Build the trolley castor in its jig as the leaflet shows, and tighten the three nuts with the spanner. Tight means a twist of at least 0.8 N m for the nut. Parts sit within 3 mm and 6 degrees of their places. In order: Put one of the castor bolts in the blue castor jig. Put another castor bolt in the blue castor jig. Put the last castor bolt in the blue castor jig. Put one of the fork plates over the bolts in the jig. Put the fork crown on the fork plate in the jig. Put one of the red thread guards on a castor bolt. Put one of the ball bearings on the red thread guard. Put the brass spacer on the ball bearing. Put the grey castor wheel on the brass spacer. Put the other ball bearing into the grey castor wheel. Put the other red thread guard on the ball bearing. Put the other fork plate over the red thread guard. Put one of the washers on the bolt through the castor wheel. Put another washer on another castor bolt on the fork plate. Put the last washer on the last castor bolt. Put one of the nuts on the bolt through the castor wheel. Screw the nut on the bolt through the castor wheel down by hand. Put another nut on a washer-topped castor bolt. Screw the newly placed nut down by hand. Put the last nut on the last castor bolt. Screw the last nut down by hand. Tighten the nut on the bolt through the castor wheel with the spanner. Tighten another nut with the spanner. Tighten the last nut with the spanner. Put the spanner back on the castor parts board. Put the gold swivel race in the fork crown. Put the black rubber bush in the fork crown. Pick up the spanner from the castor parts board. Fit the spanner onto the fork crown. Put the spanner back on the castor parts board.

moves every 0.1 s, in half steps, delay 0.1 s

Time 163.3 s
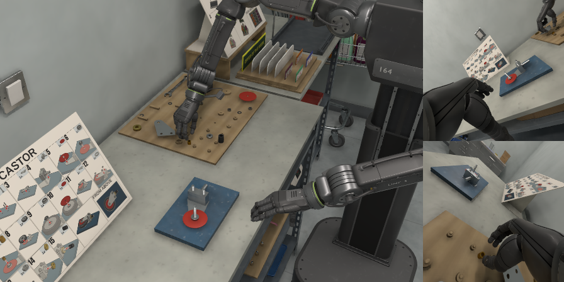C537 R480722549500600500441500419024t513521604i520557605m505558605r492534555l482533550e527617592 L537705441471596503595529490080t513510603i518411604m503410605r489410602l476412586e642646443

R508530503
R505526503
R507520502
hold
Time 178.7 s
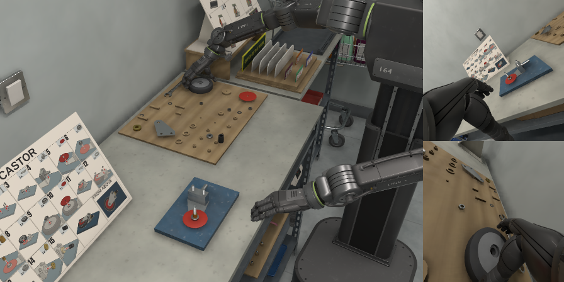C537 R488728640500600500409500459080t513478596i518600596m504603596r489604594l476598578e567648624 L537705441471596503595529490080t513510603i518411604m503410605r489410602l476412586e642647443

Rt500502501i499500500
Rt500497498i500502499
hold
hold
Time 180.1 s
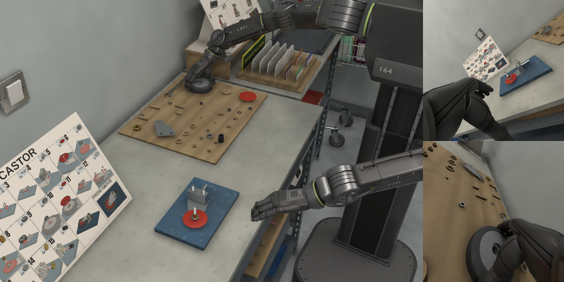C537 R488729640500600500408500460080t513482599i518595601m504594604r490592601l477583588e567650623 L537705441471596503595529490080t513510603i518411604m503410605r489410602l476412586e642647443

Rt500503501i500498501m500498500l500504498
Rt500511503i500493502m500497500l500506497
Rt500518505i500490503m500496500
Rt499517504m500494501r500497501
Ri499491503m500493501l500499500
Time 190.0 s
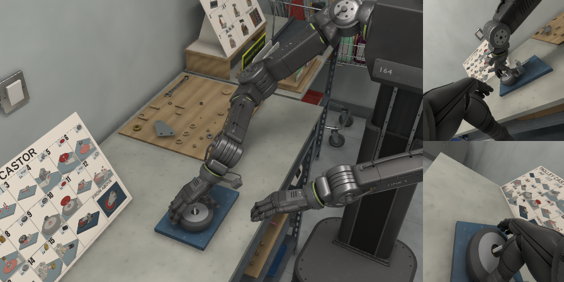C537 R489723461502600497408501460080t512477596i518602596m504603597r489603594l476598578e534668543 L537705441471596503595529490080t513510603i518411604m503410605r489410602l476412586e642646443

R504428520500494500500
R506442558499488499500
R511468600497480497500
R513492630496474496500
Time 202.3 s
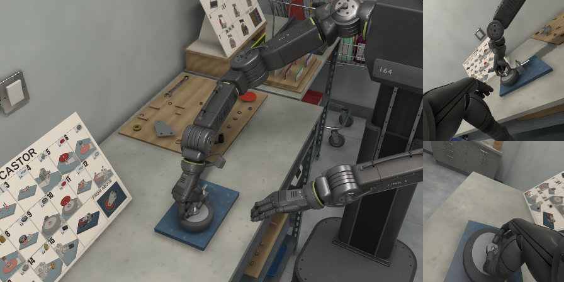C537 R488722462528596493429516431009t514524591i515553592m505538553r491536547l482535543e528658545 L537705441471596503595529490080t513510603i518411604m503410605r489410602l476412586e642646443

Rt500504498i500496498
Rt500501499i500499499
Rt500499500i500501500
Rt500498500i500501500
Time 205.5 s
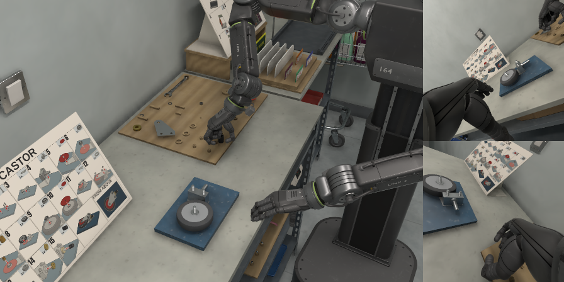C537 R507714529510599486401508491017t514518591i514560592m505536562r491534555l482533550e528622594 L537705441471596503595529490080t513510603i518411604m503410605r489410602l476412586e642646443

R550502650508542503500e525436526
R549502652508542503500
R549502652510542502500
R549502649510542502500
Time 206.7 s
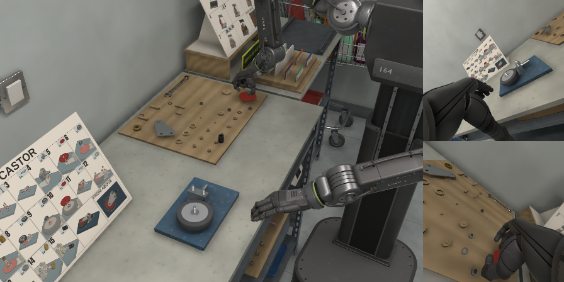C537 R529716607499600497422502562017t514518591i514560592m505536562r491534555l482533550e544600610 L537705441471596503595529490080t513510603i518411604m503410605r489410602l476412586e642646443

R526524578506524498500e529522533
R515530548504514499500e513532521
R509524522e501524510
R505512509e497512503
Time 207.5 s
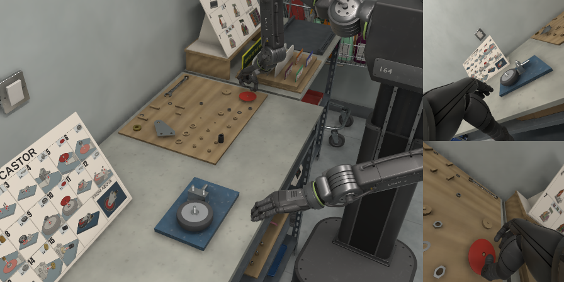C537 R533721621500600500431500572017t514518591i514560592m505536562r491534555l482533550e551605617 L537705441471596503595529490080t513510603i518411604m503410605r489410602l476412586e642647443

hold
Rt500498503i500503504m500500503r500500501
Rt501491510i500512511m499503517r500498510l500499503
Rt501480513i501522512m498521535r499511534l500501521
Rt501476509i503521507m499541536r497536545l497520538
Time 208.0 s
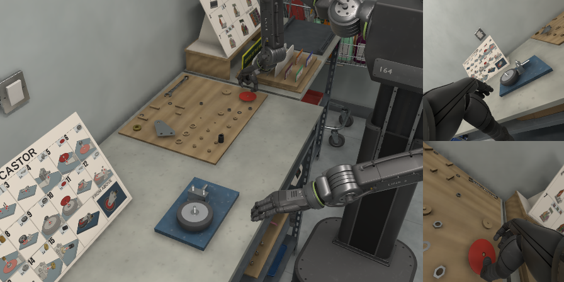C537 R533721621500600500431500572028t514513598i513569601m504537574r491532563l483531553e551605617 L537705441471596503595529490080t513510603i518411604m503410605r489410602l476412586e642647443

Rt499482503i504515501m499548523r498557532l493549532
Rt498491499i503506500m500528507r499541512l494552513
Rt498496499m500515500r501521500l497531498
Rr501508498l500511496
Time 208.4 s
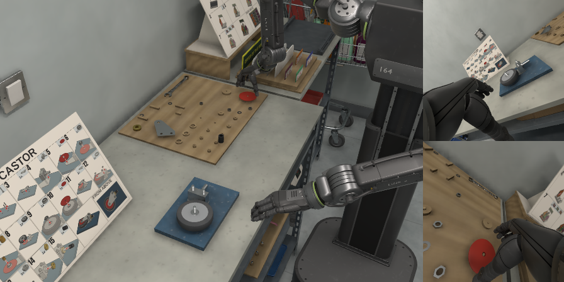C537 R533721621500600500431500572080t513491604i517589604m503584605r489584604l476581589e551605617 L537705441471596503595529490080t513510603i518411604m503410605r489410602l476412586e642647443

Rm500505500r500505499l500505497
Rm500502500l500505497
R503502500t500504501i500497501m500497500r500497500l500501500
R500512500t500507502m500497500
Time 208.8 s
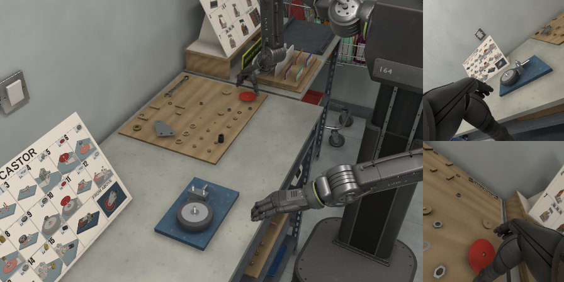C537 R533721621500600500431500572080t513489603i518589604m503589605r489590602l477586587e551605617 L537705441471596503595529490080t513510603i518411604m503410605r489410602l476412586e642647443

R500522500t500503501i500499500m500499500r500499500e494526502
R500530500500502500500i500499500m500499500r500499500e498534507
R500528500e497532505
R501522501e497526503
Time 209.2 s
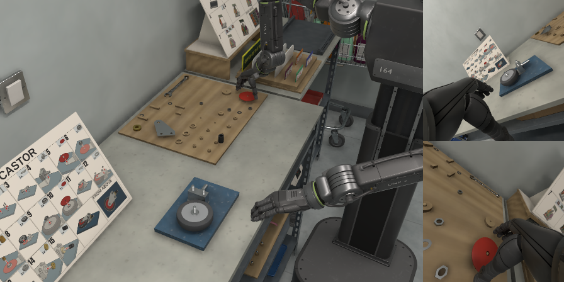C537 R533725621500600500431500572080t513493604i518586605m503587605r490586603l476586587e550608618 L537705441471596503595529490080t513510603i518411604m503410605r489410602l476412586e642647443

R503516500e496518501
R503512500e499518501
R503508500
hold
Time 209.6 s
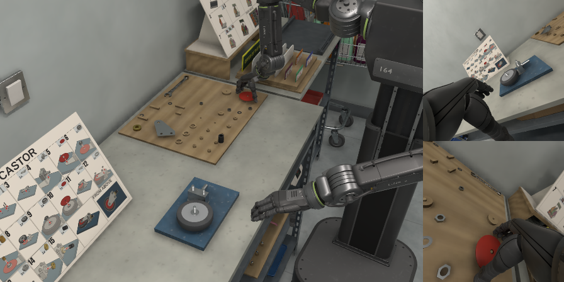C537 R533728621500600500431500573080t513493604i518585605m503586605r490586602l476586587e550612618 L537705441471596503595529490080t513510603i518411604m503410605r489410602l476412586e642646443

R503502500
R503500500
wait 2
Rt500504500i500495500m500496500r500497500
Rt500505500i500494500m500494500r500496500l500499501
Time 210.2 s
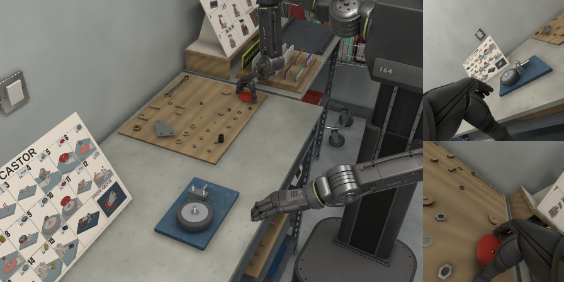C537 R533729621500600500431500573080t513493604i518585605m503586605r490586602l476586587e550613618 L537705441471596503595529490080t513510603i518411604m503410605r489410602l476412586e642646443

Rt500504500i500495500r500496500
Rt500504500i500495500m500495500r500496500l500498501
Rt500504500i500495500m500495500r500496500l500496502
Rt500504500i500495500m500495500r500496500l500496502
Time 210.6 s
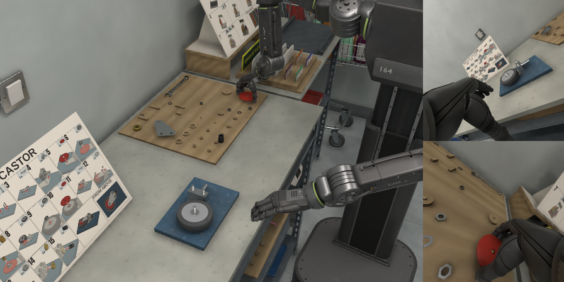C537 R533729621500600500431500573067t513499605i517578605m503580605r490581602l477584588e550613618 L537705441471596503595529490080t513510603i518411604m503410605r489410602l476412586e642646443

Rt500499500i500499500m500495500r500496500l500495502
Rt500502500i500499500m500499500r500494500l500494502
Rt500504500i500499500m500501500r500494500l500493502
Ri500498500
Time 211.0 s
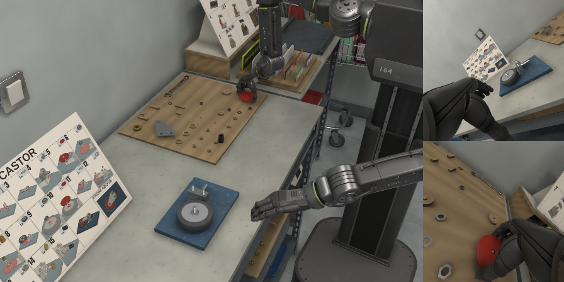C537 R533729621500600500431500573064t513499604i517575605m503576605r490575602l477577591e550613618 L537705441471596503595529490080t513510603i518411604m503410605r489410602l476412586e642646443

Rm500499500r500497500
Rr500500499
hold
hold
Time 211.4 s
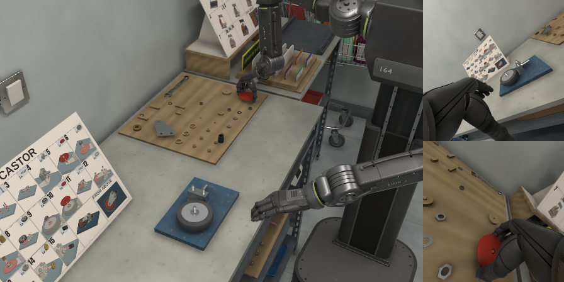C537 R533729621500600500431500573063t513501604i517575605m503577605r490572602l477572592e550613618 L537705441471596503595529490080t513510603i518411604m503410605r489410602l476412586e642646443

R503484500
R501468499500498500500e529474515
R498450486500490500500e545460521
R492440464499482501500e539454514
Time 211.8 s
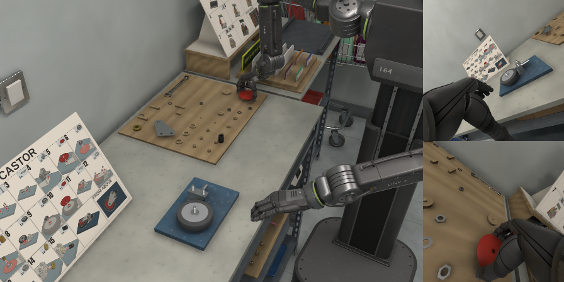C537 R533727620500600500431500572062t513501604i517575605m503577605r490573601l477572592e551611619 L537705441471596503595529490080t513510603i518411604m503410605r489410602l476412586e642646443

R479448428499474501500e511466498
R468462395500470500500
R461478369500466500500
R459484357500464500500
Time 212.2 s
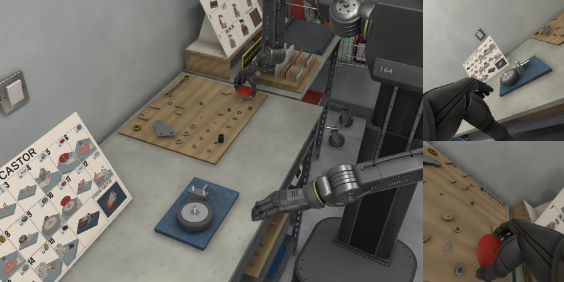C537 R530718610500600500422500563062t513501604i517575605m503577605r490573601l477572592e555605620 L538705441471596503595529490080t513510603i518411604m503410605r489410602l476412586e642647443

R460488352499462501500
R460488349499462501500
R461490350499462501500
R461492350499464501500
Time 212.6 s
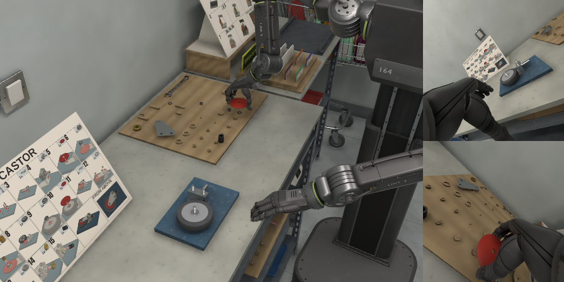C537 R522716584500600501410500544062t513501604i517575605m503576605r490573601l477572592e546609614 L537705441471596503595529490080t513510603i518411604m503410605r489410602l476412586e642646443

R460492352499464501500
R460488352499464501500
R462484352499462501500
R464484350499462501500
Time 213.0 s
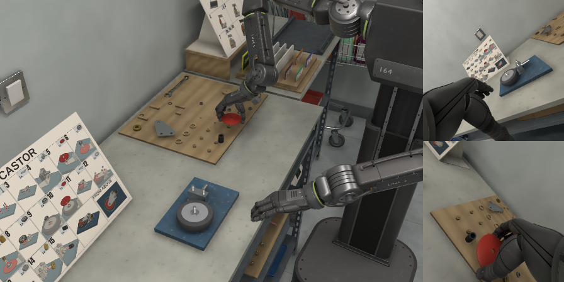C537 R515714557500600501403500523062t513501604i517575605m503576605r490573601l477572592e536618606 L537705441471596503595529490080t513510603i518411604m503410605r489410602l476412586e642646443

R465484349499462501500
R464486348499464501500
R461486350499464501500
R461486353499464501500
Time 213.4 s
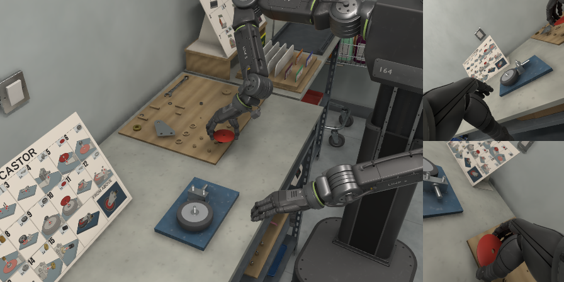C537 R508712530500600501400500500062t513501604i517575605m503576605r490573601l477572592e528627594 L537705441471596503595529490080t513510603i518411604m503410605r489410602l476412586e642646443

R459486354500464500500
R461486356497462500500e473530406
R461486353497462500500e477524398
R460484352499462501500
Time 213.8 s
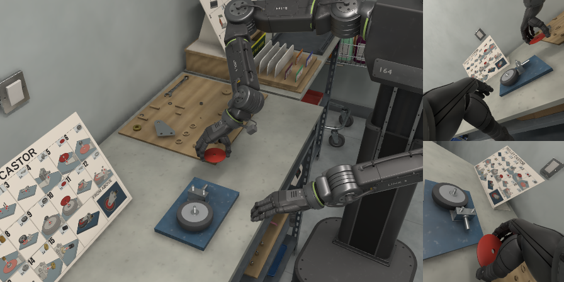C537 R501710504501600501403501478062t513501604i517575605m503576605r490573601l477572592e522634578 L537705441471596503595529490080t513510603i518411604m503410605r489410602l476412586e642646443

R457484351499464501500
R457486354499464501500
R463498370497468503500
R470514390497472503500
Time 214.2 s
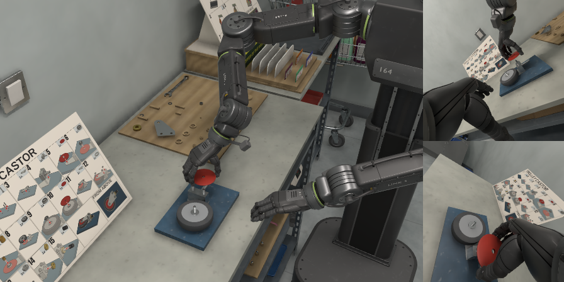C537 R493708478501600501410502456062t513501604i518575605m503576605r490573601l477572592e520638559 L537705441471596503595529490080t513510603i518411604m503410605r489410602l476412586e642646443

R482530428497482503500
R491540463e512520450
R498532489
hold
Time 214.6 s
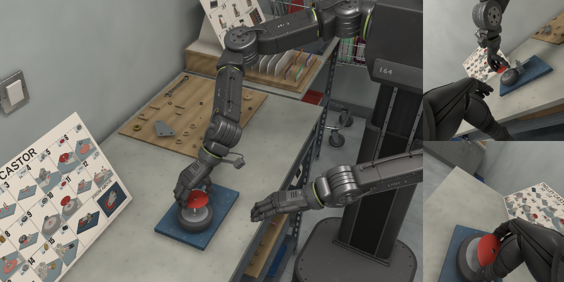C537 R489712462501600500417501445062t513501604i518575605m503576605r490573601l477572592e522642545 L537705441471596503595529490080t513510603i518411604m503410605r489410602l476412586e642646443

hold
hold
hold
hold
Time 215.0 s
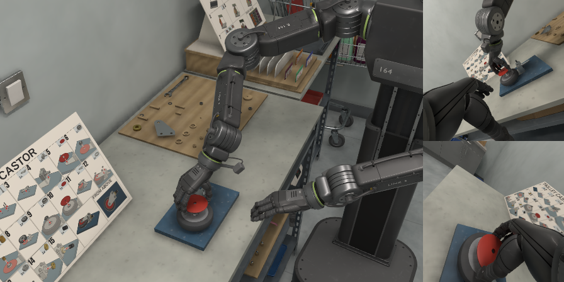C537 R489715462500600500417500445062t513501604i518575605m503576605r490573601l477572592e522643544 L537705441471596503595529490080t513510603i518411604m503410605r489410602l476412586e642646443

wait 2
R501500499
R500502497
hold
R501500499
hold
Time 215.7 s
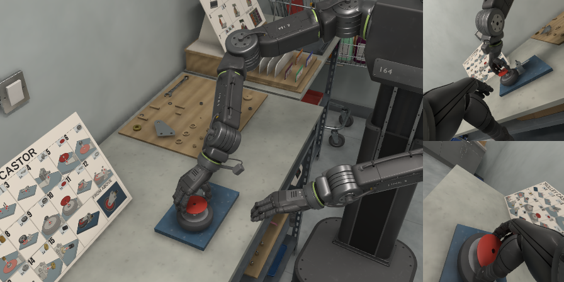C537 R488715461500600500417500445062t513501604i518575605m503576605r490573601l477572592e522643544 L537705441471596503595529490080t513510603i518411604m503410605r489410602l476412586e642646443

hold
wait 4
R506498500
hold
R506496500
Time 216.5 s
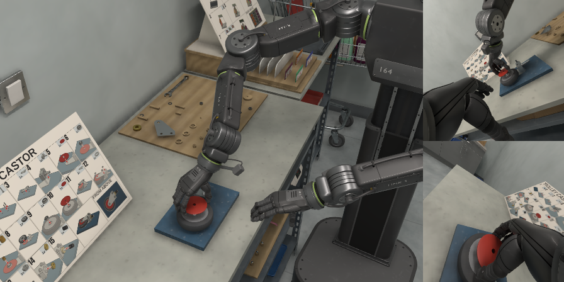C537 R488715461500600500417500445062t513501604i518575605m503576605r490573601l477572592e522643543 L537705441471596503595529490080t513510603i518411604m503410605r489410602l476412586e642646443

hold
R503500500
R503504500
R503506500
R503506500
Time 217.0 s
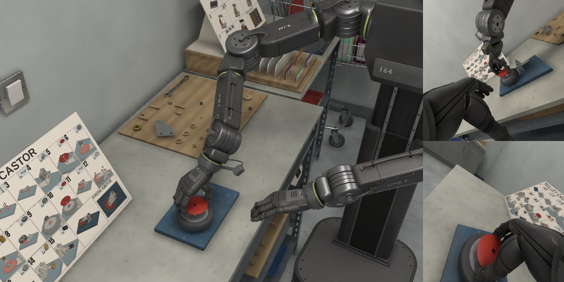C537 R489716461500600500417500445062t513501604i518575605m503576605r490573601l477572592e523643543 L537705441471596503595529490080t513510603i518411604m503410605r489410602l476412586e642646443

R503510500
R503512500
R501514499
R501512501t500504500i500497500m500498500r500499501l500498500
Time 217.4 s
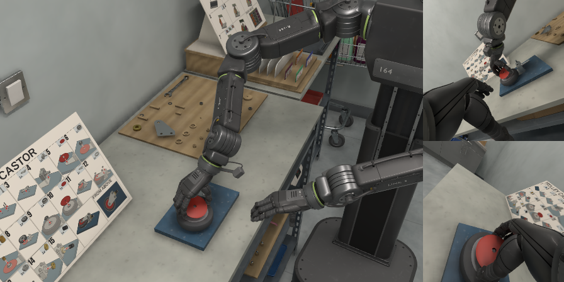C537 R488718461500600500417500445062t513501604i517575605m503576605r490573601l477572592e523644543 L537705441471596503595529490080t513510603i518411604m503410605r489410602l476412586e642646443

R501508501i500497500
Rt500504500m500498500l500498500
Rt500504500i500498500m500498500l500498500
Ri500498500
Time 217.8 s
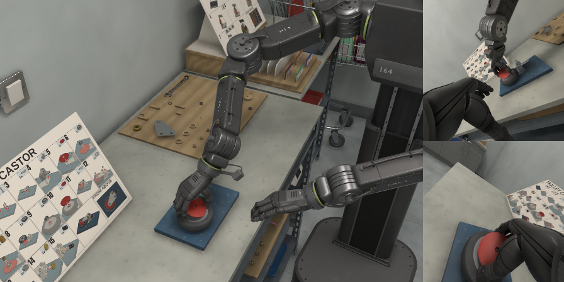C537 R488719461500600500417500445058t513503604i517572605m504575605r490572602l477570592e523645542 L537705441471596503595529490080t513510603i518411604m503410605r489410602l476412586e642646443

hold
Rm500498500
Rt500502500m500499500
Rt500501500i500501500m500501500
Rt500499500r500501500l500501500
Rt500498500i500503500m500503500r500502500l500503500
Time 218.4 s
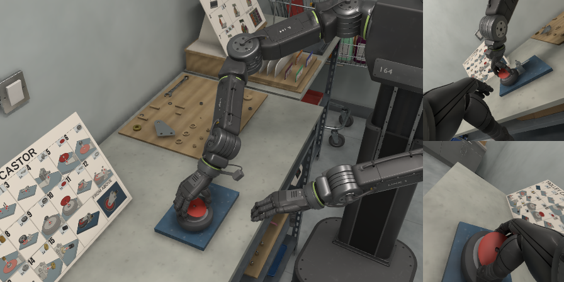C537 R488719461500600500417500445057t513503604i517571605m504574605r490572602l477569592e523645542 L537705441471596503595529490080t513510603i518411604m503410605r489410602l476412586e642646443

Rt500497500i500504500m500504500r500503500l500501500
Rt500496500i500504500m500505500r500504500l500503500
Rt500491500i500511500m500511500r500510500l500510497
Rt500491500i500509501m500513500r500510500l500512496
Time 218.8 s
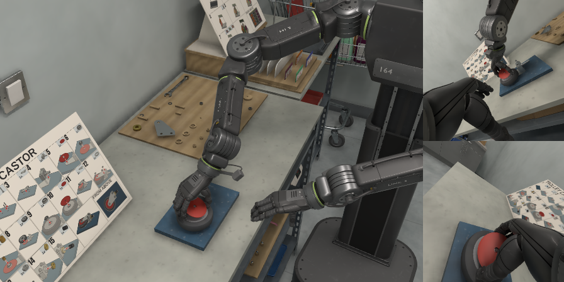C537 R488720461500600500417500445063t513500604i517574605m504577605r490575602l476571592e523645542 L537705441471596503595529490080t513510603i518411604m503410605r489410602l476412586e642646443

Rt500495500i500507500m500511500r500508500
Ri500503500m500504500l500504498
Rt500501500m500497500l500503499
Rt500502501i500501500m500499501
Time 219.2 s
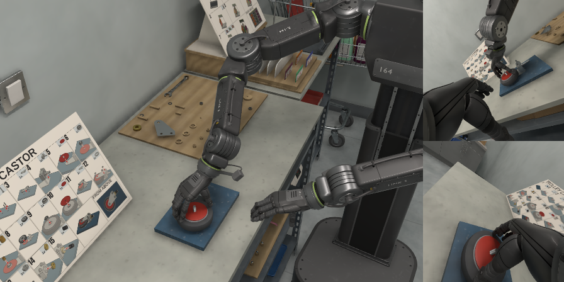C537 R488720461500600500417500445080t513492604i518584606m503590605r490585603l476583588e523645542 L537705441471596503595529490080t513510603i518411604m503410605r489410602l476412586e642646443

Rt500509502i500496501m500497501
Rt500513503i500493502m500496501
Rt500514502
Ri500494501m500497500
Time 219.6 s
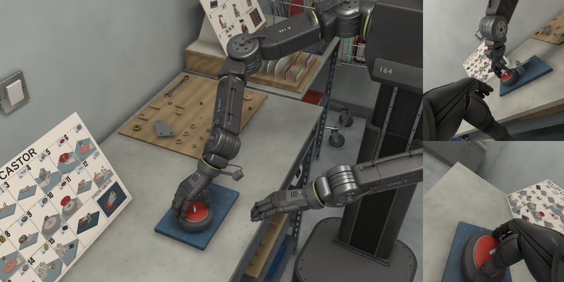C537 R488720461500600500417500445075t513498605i518584606m503586606r490586603l476585587e523645542 L537705441471596503595529490080t513510603i518411604m503410605r489410602l476412586e642646443

R503488500t500506501i500495500r500495499l501496502
R501474501t500504501i500497500m500499500
R501452507t499500500i500500499r500495500l500496502
R500436518t499488497i500509498m500502499r500505500l500503498
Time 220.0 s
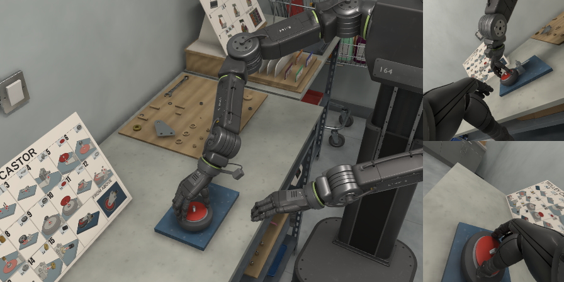C537 R488718461500600500417500445065t513503607i518577607m504584606r490581602l477582589e523645543 L537705441471596503595529490080t513510603i518411604m503410605r489410602l476412586e642646443

R504500502t499487497i500508499
R506526495t500492498l500504498
Ri500501500
hold
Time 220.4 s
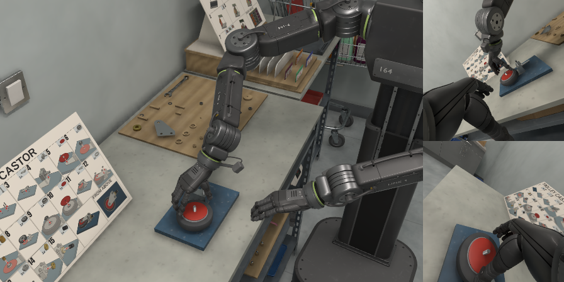C537 R488715462500600500417500445080t512492604i518586605m504586605r490586602l477583589e523644544 L537705441471596503595529489080t513510603i518411604m503410605r489410602l476412586e642646443

Rt500501500
R503496503
R503482503
R504468504
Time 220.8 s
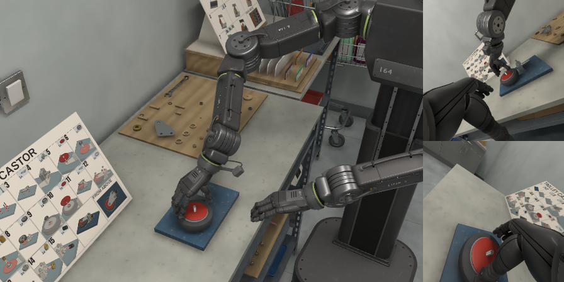C537 R488716461500600500417500445080t512493604i518585605m503586605r490586602l477585588e523644544 L537705441471596503595529490080t513510603i518411604m503410605r489410602l476412586e642646443

R497464530500502500500
R485472564
R472486602500504500500
R465496627500504500500e493474597
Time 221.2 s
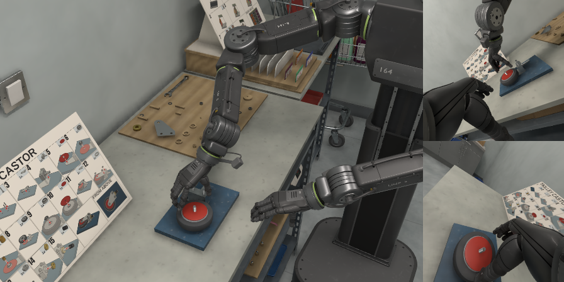C537 R487712465500600500416500445079t512493604i518585605m503586605r490586602l477585588e521642549 L537705441471596503595529490080t513510603i518411604m503410605r489410602l476412586e642646443

R463502642500504500500e498472603
R460504648500504500500e506470607
R459502651500504500500e511470600
R459498651500504500500
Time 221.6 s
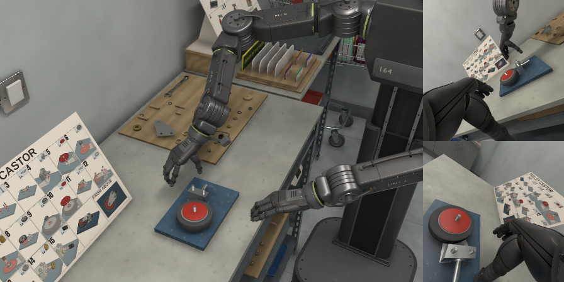C537 R480712489500600500415499447079t512493604i518585605m503586605r490586602l477585588e521637568 L537705441471596503595529490080t513510603i518411604m503410605r489410602l476412586e642646443

R461498649501504499500
R461500649501506499500
R460500648500506500500
R458502646
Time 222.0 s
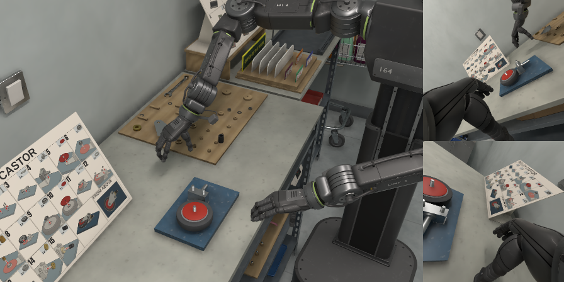C537 R472712515500600500414500450079t512493604i518585605m503586605r490586602l477585588e524631585 L537705441471596503595529490080t513510603i518411604m503410605r489410602l476412586e642646443

R458504646501504501500
R460508648501506501500
R462508648
R463508645500506500500
